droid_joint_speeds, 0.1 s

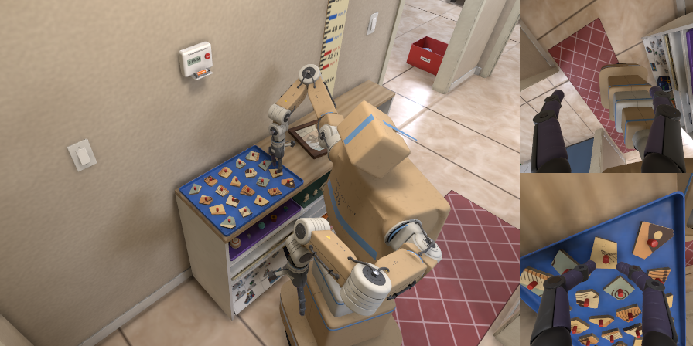R joints 23 114 -44 135 -59 -1 31, 187 -509 52, 0 0 -100, -2 100 0, 30, tips 0 -24 146, 0 23 146. L joints 119 25 -98 111 -83 22 -94, 371 165 182, 1 0 -100, 0 -100 0, 126, tips 0 75 146, 0 -74 147. Torso joints 416. Base. Camera 664 690 1286, -22 -68 -70, -95 30 1

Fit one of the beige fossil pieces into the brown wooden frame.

[-0.03, -0.07, -0.09, -0.05, 0.05, -0.10, -0.05, 0.78, 0.000, 0.026, 0.000, 0.000, -0.027, 0.000, 0.00, -0.01, 0.00, -0.01, 0.00, 0.00, 0.00, 0.00, 0.000, 0.000, 0.000, 0.000, 0.000, 0.000, 0.000, 0.000, 0.000, 0.00]
